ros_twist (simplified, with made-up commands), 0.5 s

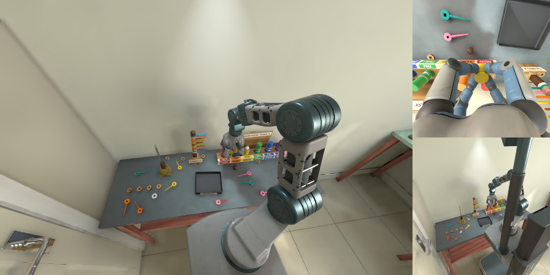R 451 -96 141, 0 0 -100, 77 64 0, 20, tips 0 -19 156, 20 0 156, 0 20 156, -19 0 157. Base. Camera 17 145 783, 66 -16 -73, -23 -97 0

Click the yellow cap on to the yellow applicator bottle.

twist: {linear: {x: 0.077, y: -0.202, z: 0.023}, angular: {x: 0.00, y: 0.00, z: 0.00}}
gripper: {position: 0.006}
thumb: {thumb_x: 0.000, thumb_y: 0.000, thumb_z: 0.000}
index: {index_x: 0.000, index_y: 0.000, index_z: 0.000}
middle: {middle_x: 0.000, middle_y: 0.000, middle_z: 0.000}
ring: {ring_x: 0.000, ring_y: 0.000, ring_z: 0.000}
cmd_vel: {linear: {x: 0.000, y: 0.000}, angular: {z: 0.000}}
